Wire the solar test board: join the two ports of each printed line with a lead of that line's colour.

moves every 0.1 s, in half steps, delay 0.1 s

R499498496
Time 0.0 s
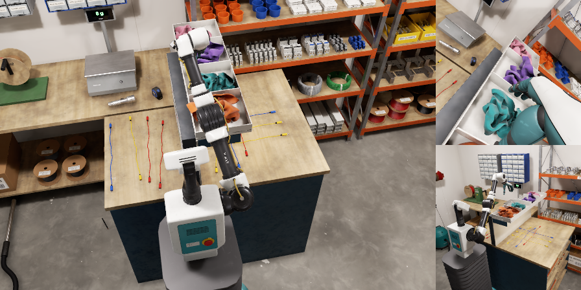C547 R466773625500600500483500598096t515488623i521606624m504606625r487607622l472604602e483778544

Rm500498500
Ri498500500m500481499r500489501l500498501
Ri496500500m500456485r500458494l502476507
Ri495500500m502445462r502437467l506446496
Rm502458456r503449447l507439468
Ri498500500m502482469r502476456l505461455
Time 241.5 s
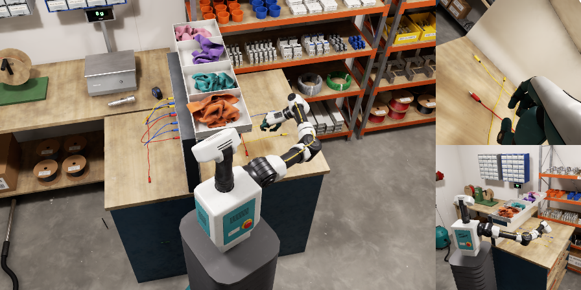C547 R552889633469594512406471483008t518531606i518563607m507543574r490540566l479539559e585839556

R537522503485522478500
R520510501490516484500
R506502500
R501498497501504496500
hold
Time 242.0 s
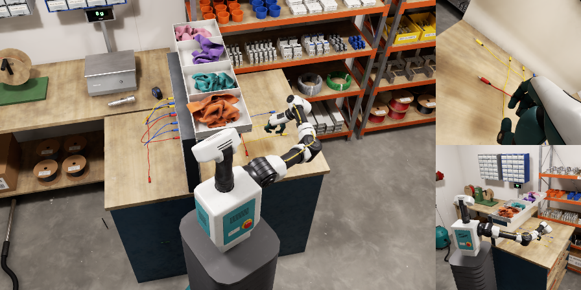C547 R560894634485599506401485501008t518531606i518563607m507543574r490540566l479539559e586839555

hold
R485504493495496498500
R465512487492494496500
R436522481492494495500
R412528475491494493500
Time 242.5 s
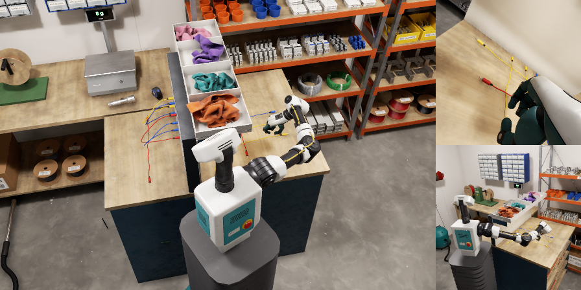C547 R557896633487599503401487500008t518531606i518563607m507543574r490540566l479539559e584841556

R397530469491494493500
R395530470494494494500
R403538474496494495500
R413546476497496497500
R441548483497498497500
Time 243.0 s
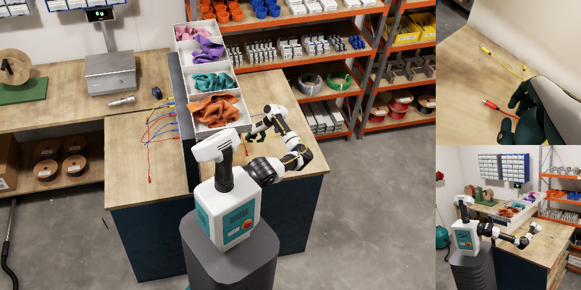C547 R536903627493600496400493496008t518531606i518563607m507543574r490540566l479539559e576854555

R471542491
R492524496
R499508496502500499500
hold
hold
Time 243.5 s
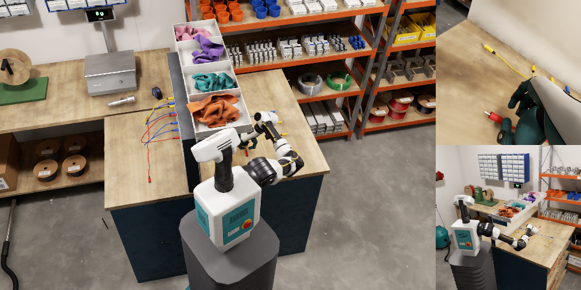C547 R525914624495600495400495495008t518531606i518563607m507543574r490540566l479539559e569862554

hold
hold
hold
R500496500
hold
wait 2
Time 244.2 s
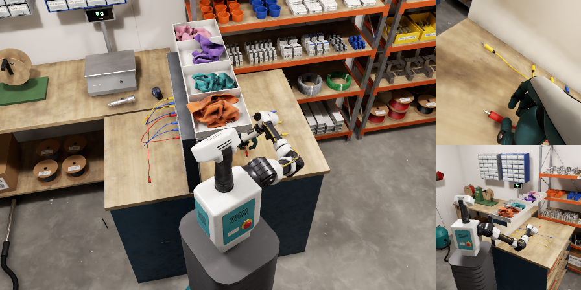C547 R525914624495600495400495495008t518531606i518563607m507543574r490540566l479539559e569862554

R497506497500498500500
R497514497
R497522497500496500500
R497524497500496500500
R497526497
R497526497500498500500
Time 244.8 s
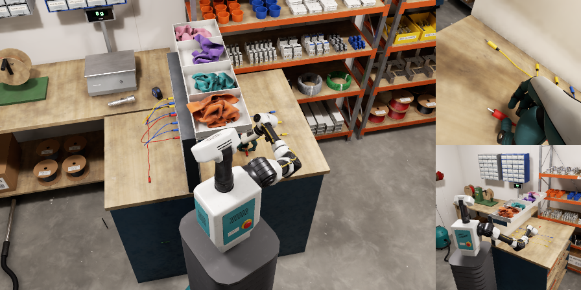C547 R525919624495600495400495492008t518531606i518563607m507543574r490540566l479539559e566865554

R499520498
R499512498
R499504498
hold
hold
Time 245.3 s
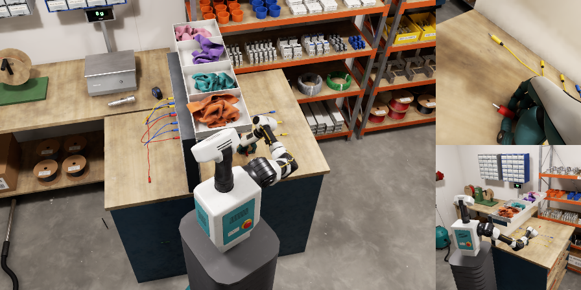C547 R525923624495600494401495491007t518531606i518563607m507543574r490540566l479539559e563866554

Rt500504501i501496501
hold
Ri500495500
Rt500502501i500495500
Rt500499500i500497499
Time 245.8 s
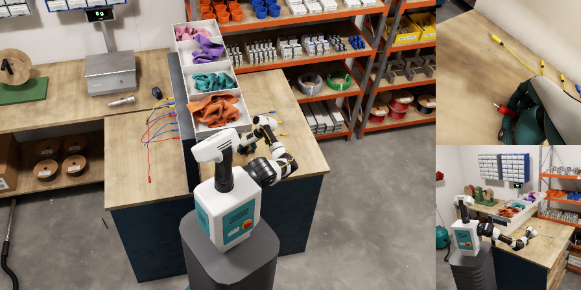C547 R525923624495600495401495491002t518534606i518559608m507543574r490540566l479539559e563866554

Rt500505497i501493496m500500498r500500498l500501498
Rt501511494i502489493m500500497r500500497l500500497
Rt501512494i502489493m500500497
R501490497t502513494i503488493m500500497r500500497l501500497
R503478501499502498500m500500497r500500497
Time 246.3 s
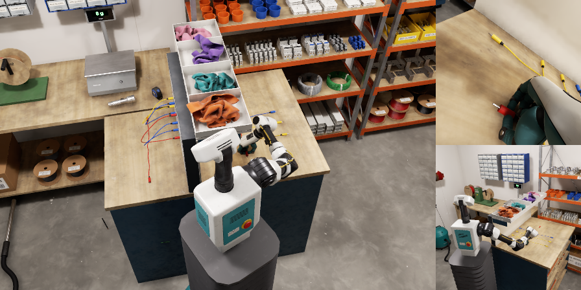C547 R525924624495600494401494491000t518535605i518557607m507543571r491540563l479539557e563866554

R514452510500510494500m500500497l501501498
R530420523501520485500m500500497r499500497l500500498
R546396532501530480500
R552388537501540478500t501512494m500500497r500501497l500500498
R552386538503546478500
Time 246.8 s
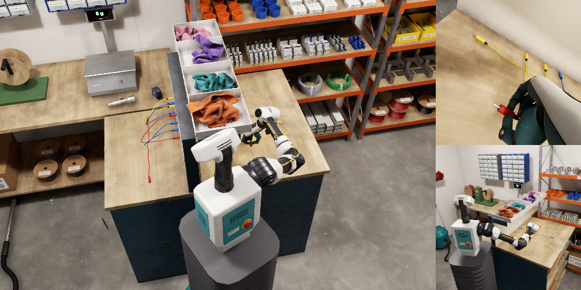C547 R533906630505600495400505508000t518536605i519557607m507543566r490540559l479539553e570860555

R549386540505548479500
R544384539508550480500m500501498r499501499l500501499
R539382537511552483500
R534378535515554488500
R531378531518554491500m500501499r500501499l500501499
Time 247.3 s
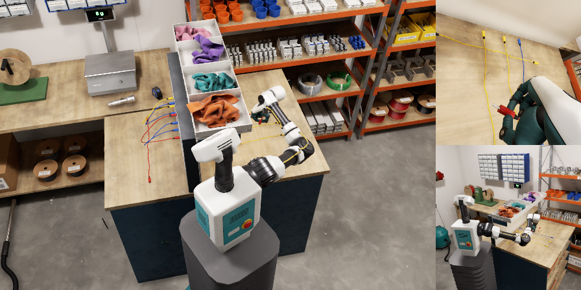C547 R545877641520598495417519552000t517536605i519557607m507544563r490541557l479541552e579846558

R527376528521554494500
R525374527523554500500
R523374523525552504500
R526374520527552505500
R530380517527550505500
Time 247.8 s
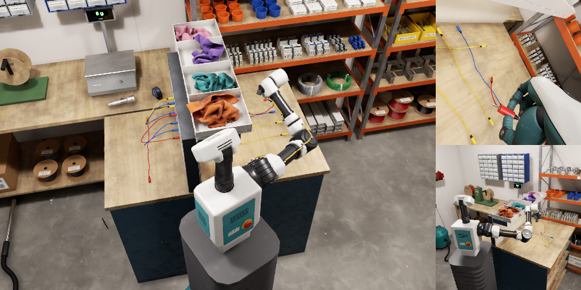C547 R553845649520598505451506587001t517536605i519557607m507545562r490542556l478541551e581836561

R535390513525546506500
R537408508521540505500
R539422503518536502500
R538434499515532501500
R537446495513528500500
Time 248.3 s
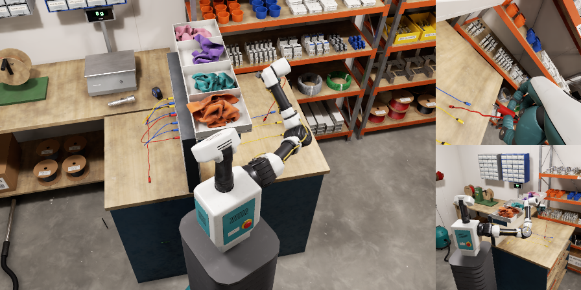C547 R563820652520596517488485598001t517536605i519557607m507545562r490542556l478541551e576833566

R540452494513528500500
R545452490512530498500
R550452486510532498500
R556452484509534497500
R561456480509536495500
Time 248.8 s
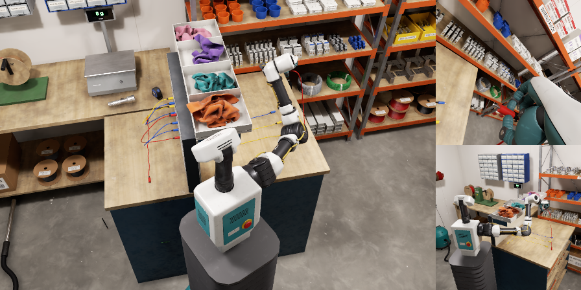C547 R575808651525595521515475596001t517536605i519557607m507545562r490542556l478541551e572831569

R561460476509536495500
R560464472506536494500
R555470469504536494500
R549476470502536493500
R548480468501536491500
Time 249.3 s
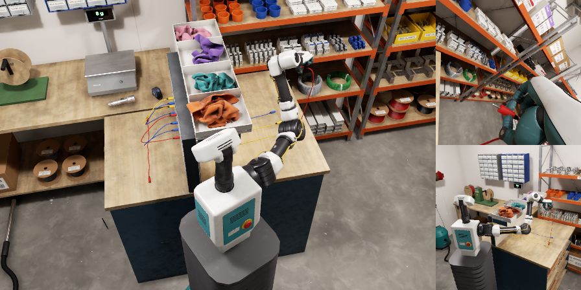C547 R590800645534592517540469586001t517536605i519557607m507545562r490542556l478541551e569828572

R545484467501536491500
R544488463500540489500
R534502464501544485500
R516522473501546478500
R496540489502538476500
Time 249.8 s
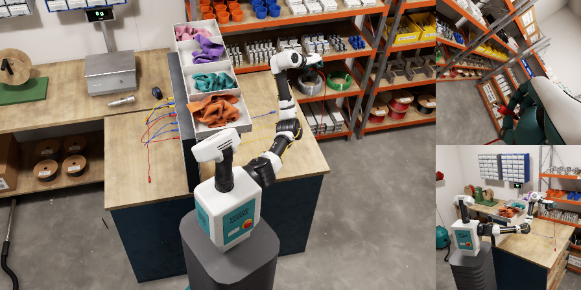C547 R603798635548588502567462564001t517536605i519557607m507545562r490542556l478541551e567828573

R481550505503524480500
R473554514505512483500
R471556519504504488500
R471562519505498490500
R471566521504494494500
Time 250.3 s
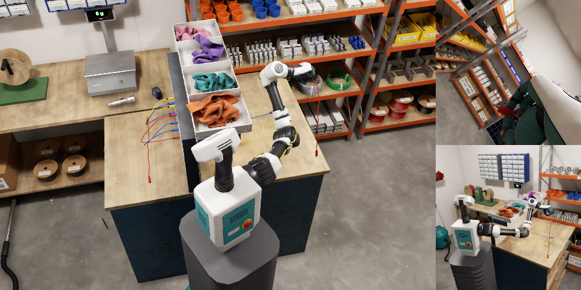C547 R599812638561579497569449551001t517536605i519557607m507545562r490542556l478541551e564839571

R472576523505488496500
R472582523503484501500t502513493i502488494r500501500
R471592521503480508500
R470604522499474515500
R474584516498478513500
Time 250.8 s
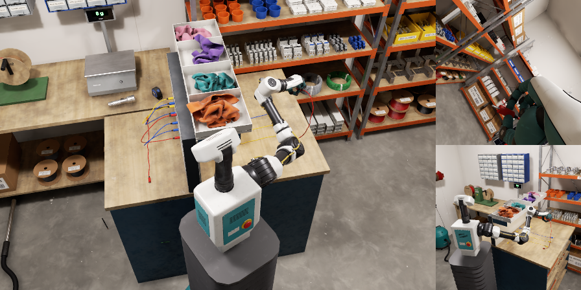C547 R591835645560580508562448558000t517536605i520557608m507545562r490543556l478541551e569849563

R485540505499488509500
hold
R497494499
hold
hold
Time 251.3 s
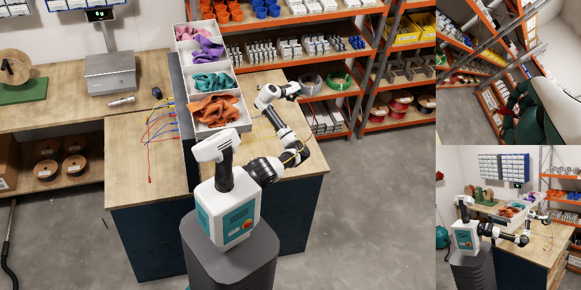C547 R589843647555583512560452564000t517536605i521557608m507545562r490543556l478541551e575851558

R479542506498486511500
R457588511496472523500
R437602514499464526500
R423592517504462524500
R411584518509464518500t503512494
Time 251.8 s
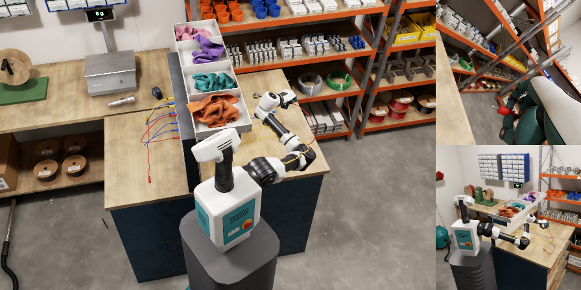C547 R579861650540590520552460575000t517536605i521557608m507545562r490543556l478541551e581851553

R402582512509466514500
R398580501506468511500
R400578488503472509500
R404574475500476511500
R405574467496478512500
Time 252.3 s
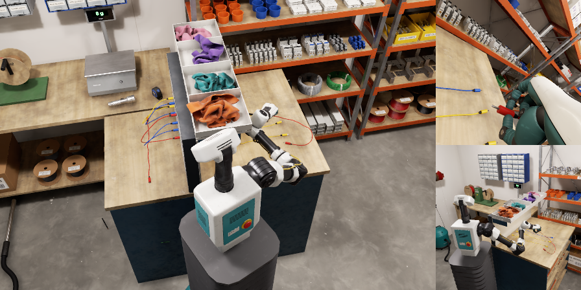C547 R553883651522592533534461586000t518536605i521557608m507545562r490543556l478541551e572867546

R407572455493480511500
R408570446491482510500
R412564438487486511500
R416562433483488512500
R420560425479490512500
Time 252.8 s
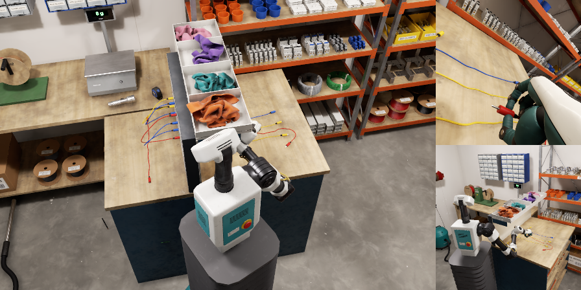C547 R529902638508596527523472593000t518536605i521557608m507545562r490543556l478541551e558883534

R425556423479492512500
R435550428480492509500
R448542440484494508500t504512494
R462536454485496505500
R471532466489496504500
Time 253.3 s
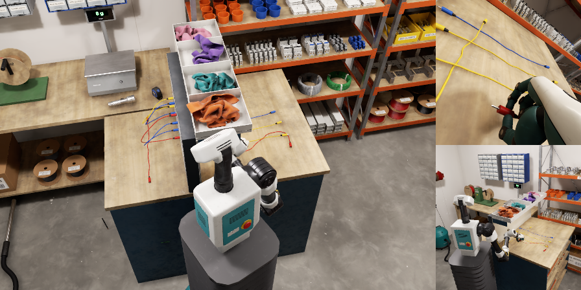C547 R512916619498599511519490598000t518536605i521557608m507545562r490543556l478541551e544891521

R479526478
R484522485496500501500
R488516491496500501500
R492508495
hold
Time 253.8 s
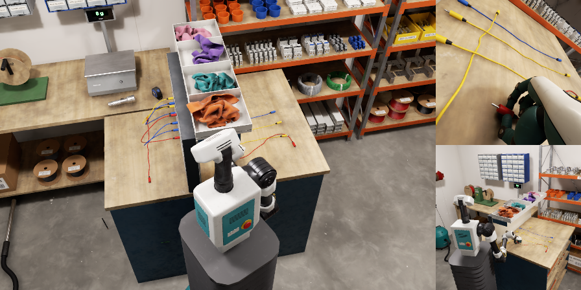C547 R507922615496600505517495598000t519536605i521557608m507545562r490543556l478541551e539893517

hold
hold
hold
Rt502509496i500490495
Rt501503499i500497499
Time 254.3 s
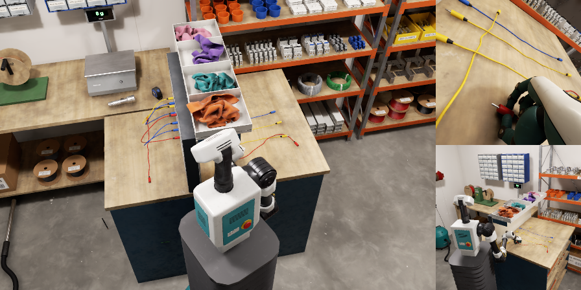C547 R507923614496600505517495598000t519536605i521557608m507545562r490543556l478541551e539893517

Rt500499500i500501500
Rt500497500i501503500
Rt500495500i500506499m500500501
Rt498490501i498511499m500499505r500498504l501498503
Rt498492501i498508499m500499506r500499504l500498505
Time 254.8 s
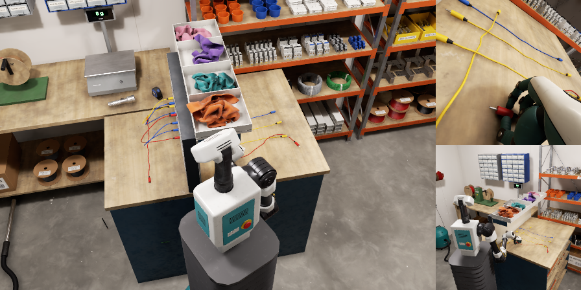C547 R507923614496600505517495598006t519532606i521561608m507545562r490543556l478541551e539893517

Rt498496501i497504500m500500506r500498507l500499504
Rt499500500m499500506l500500502
Rm499500505r500499505l500500502
Rm500499504r500500502
R499490498r500500502
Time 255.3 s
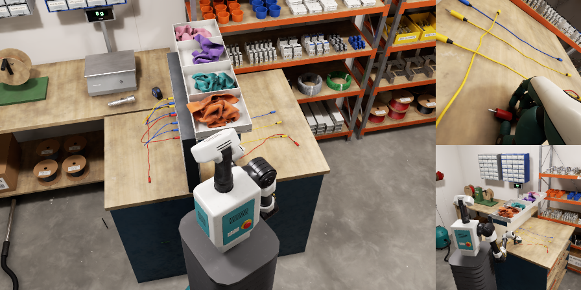C547 R507923614496600505517495598016t517526606i517568608m506544572r490540565l478540556e539893517

R499480498l501500502
R497470499
R497464499
R497458499l500500501
R498462501
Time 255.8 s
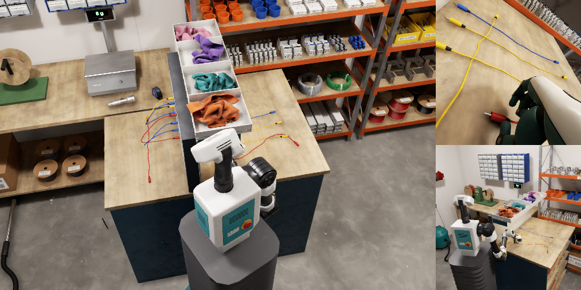C547 R507917614496600505517495598015t517526606i517568608m507543574r490540566l479539559e539893518

R498474501
R499490498
hold
hold
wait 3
R497500499
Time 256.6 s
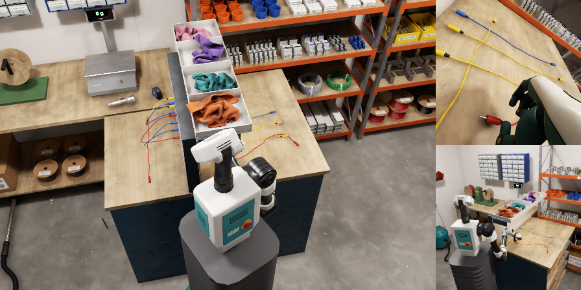C547 R507913614496600505517495598015t517526606i517568608m507543574r490540566l479539559e539893520

hold
hold
R500496500501500497500t500501500i500498500
R501490504503496490500i500498499
R507486512504490482500t501506498i501494497m500500498r500500498l500500499
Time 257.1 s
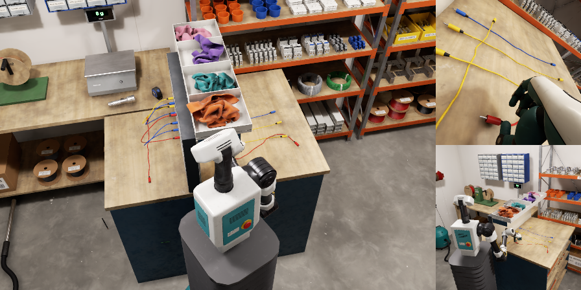C547 R508913615497600506517495598014t517526606i517567608m507543574r490540566l479539559e539893520

R531482538505486468500t500502499i500498499m499500500r499500500l500500501
R561480563506484457500t501506498i501494498m500500498r500500498l500500499
R580478575506484457500t500499501i500500501m500500501r500500501l500500501
R589478574505486462500t501504499i501495499m500500499r500500499l501500499
R592474571504488464500t500499501i500500501m500500502r500500501l501500501
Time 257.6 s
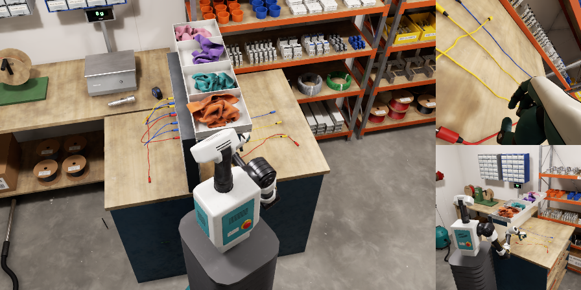C547 R522909628527596512501488599007t518531605i518563606m506543573r490540565l478539559e542890529

R590472567503490467500t500506498i501494498m500500499r500500498l500500499
R592468566503492467500t499498502i499503502m500501502r500500501l500500501
R593466562500492466500
R595460557499492462500t500497502i499504502
R588460549498492460500t500499500
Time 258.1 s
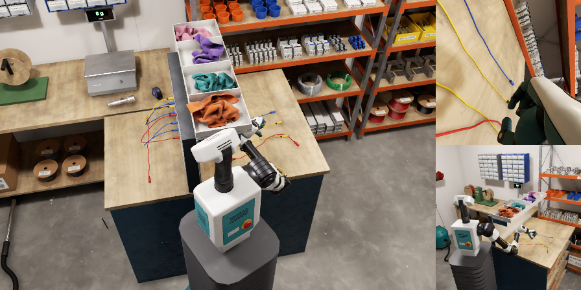C547 R548901647553583516489488599007t517531606i518563608m506544574r490540566l479539559e554880542

R565466532500492464500
R535478513500494470500
R511488500500498483500
hold
hold
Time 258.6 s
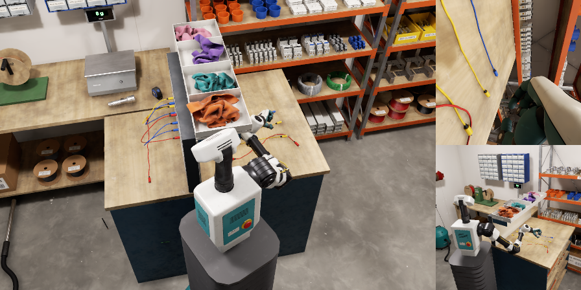C547 R560895653571568518482493598008t517531606i518563608m506544574r490540566l479539560e557876547

hold
hold
B499495502
B497487506
B495477510
B494469513
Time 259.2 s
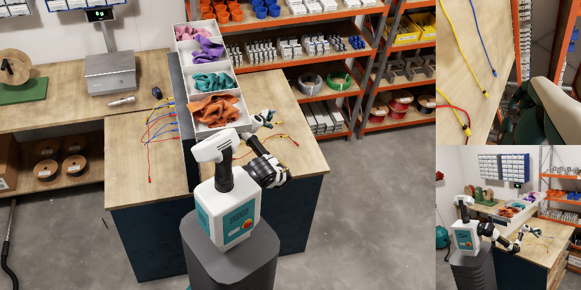C547 R560895654571568519481493598008t517531606i518563608m506544574r490540566l479539560e558876548

B493463515
B493460517
B493461517
B493463516
B494468514
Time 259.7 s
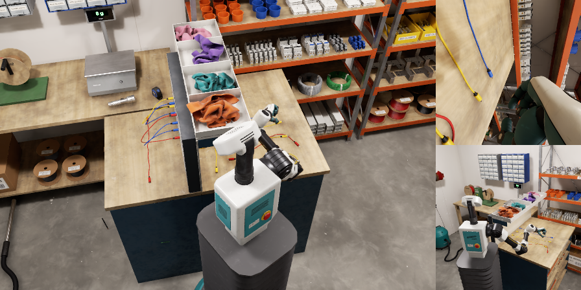C547 R569895666570568522476493597008t517531606i518563608m506544574r490540566l479539560e571876559

B495475511
B497485507
hold
hold
hold
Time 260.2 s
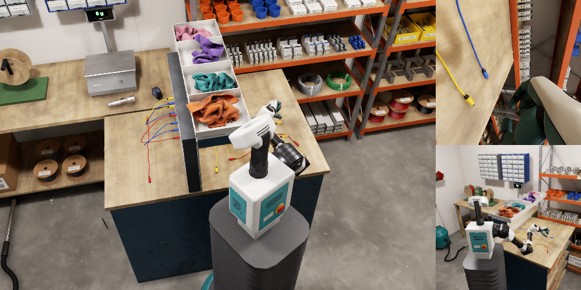C547 R573895672569568525473493596008t517531606i518563608m506544574r490540566l479539560e579876565

hold
hold
hold
hold
hold
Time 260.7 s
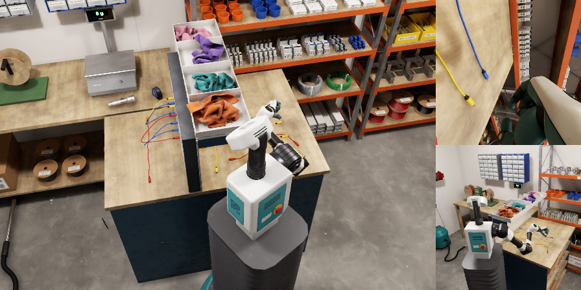C547 R572895672569568525473493596008t517531606i518563608m506544574r490540566l479539560e579876565

hold
hold
R501498497499500498500
R507506491495498491500
R517520483488496485500
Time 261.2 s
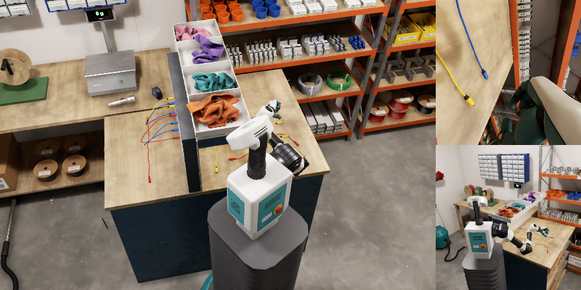C547 R572895672569568525473493596008t517531606i518563608m506544574r490540566l479539560e579876565

R538544465483492476500
R555562452479492471500
R546554458480492473500
R528534473484494478500
R510512488491496488500
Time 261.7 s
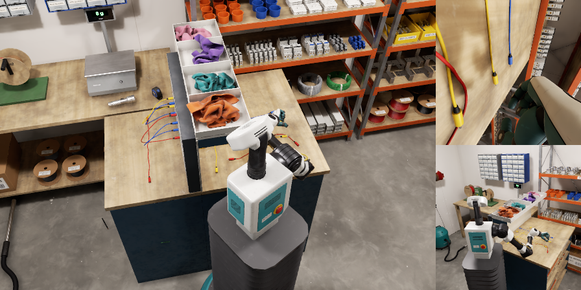C547 R583906664581556520468513594008t517531606i518563608m506544574r490540566l479539560e584878560

hold
R497496499499500498500
hold
hold
R498494507505498507500
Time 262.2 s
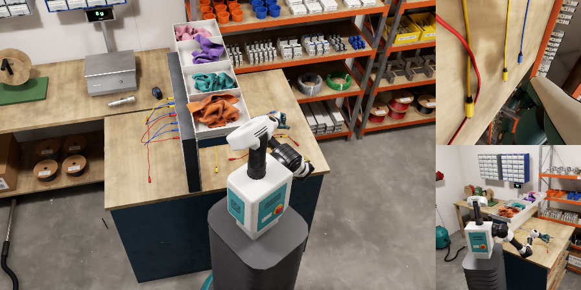C547 R584908662583552519467519592008t517531606i518563608m506544574r490540566l479539560e584878559

R492492518509494514500
R481484541513490519500
R469482560515490522500
R465490568515488524500
R465508562514488527500
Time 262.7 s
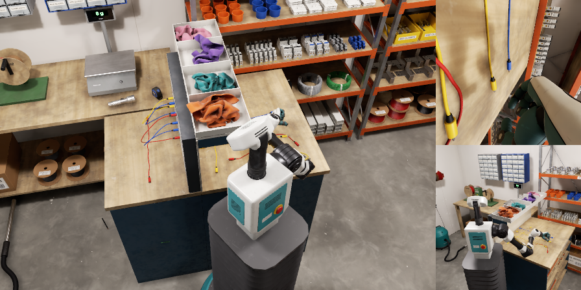C547 R580906671575560528460507592008t517531606i518563608m506544574r490540566l479539560e583877562

R478524538512490521500
R490530514507494514500
R497520499
hold
hold
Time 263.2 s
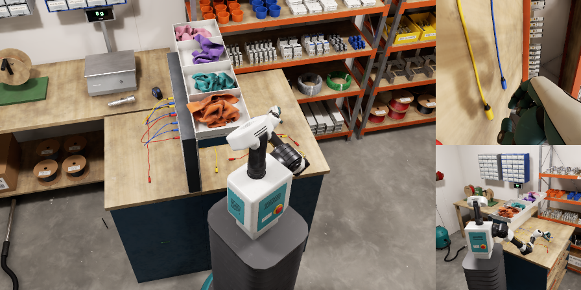C547 R575912680563568537454494589008t517531606i518563608m506544574r490540566l479539560e579876565

hold
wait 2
R501496497
R501494497502500499500
hold
R499496498
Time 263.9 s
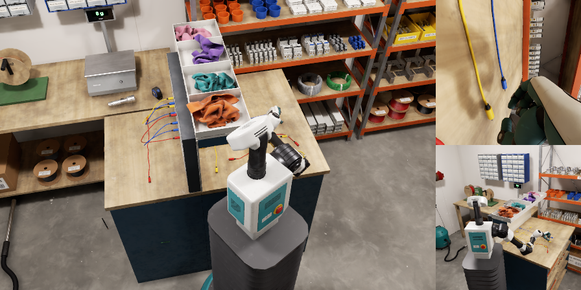C547 R575912680563568538454493589008t517531606i518563608m506544574r490540566l479539560e580876565

hold
hold
R500504500500502500500
R501514502500504500500
R501522502500508500500
R499526503500512500500
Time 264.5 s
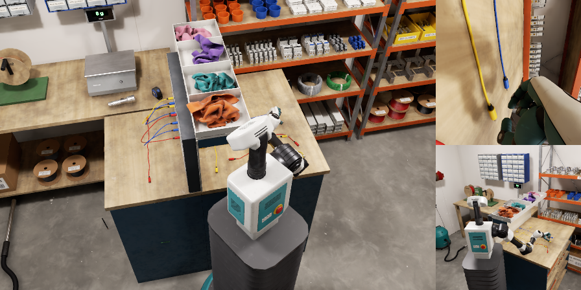C547 R576914681564568537456493589008t517531606i518563608m506544574r490540566l479539560e578877565

R500528500500510500500
R499526498500506500500
R499520498
R499510498
R501502497
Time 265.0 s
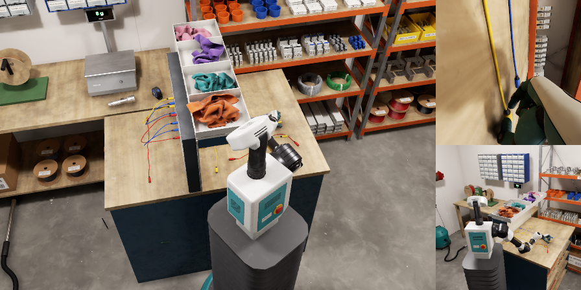C547 R576922681566568532462493592008t517531606i518563608m506544574r490540566l479539560e572877567

hold
Rt501499501
hold
Rt501504501i501495500
hold
Ri501495500
Rt501502500i500495500
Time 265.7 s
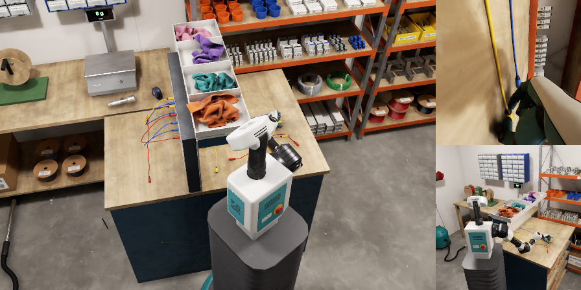C547 R576922681566568532462493592004t517533606i518560608m506544574r490540566l479539560e571877567

Rt501502498i500495497m500500499
Rt502512492i502487491m500500497r500500498l500500498
Rt504522486i505480484r500500497
Rt504524484i505478483m500500497l501500497
R499496496t504525483i505476482m500500497r500500497
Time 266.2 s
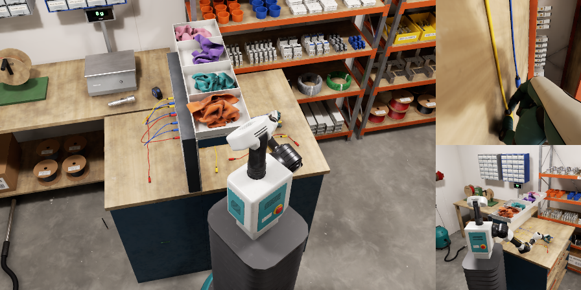C547 R576922681566568533462493592002t517534606i518558608m506544572r490540564l479539558e571877567

R499486496t504525483m500500497r500500497l501501498
R499468498i505476482m500500497l500500498
R503428503501498496500t503522486i504479484m500500497r500500497l500500498
R506394504500494489500t503518489i503482488m500500497l500500498
R506374504498490484500t502514492i502486491m500500497r500501497l500501498
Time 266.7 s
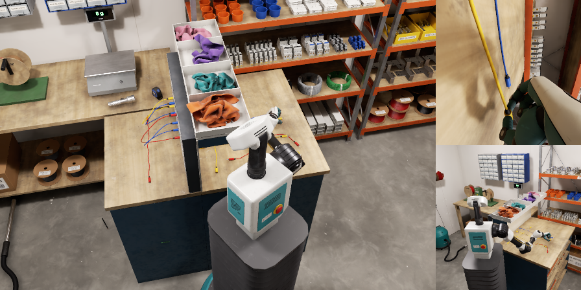C547 R576912682567567533460494592001t517535606i519558609m506544567r490540560l479540555e574877567

R505368502498488477500t502512493i502488492m500500497r500501497l500501498
R505364502497486475500m500500497l500501498
R506368500497484474500
R506368498498484471500m500501499r500501499l500501499
R505366496498484471500
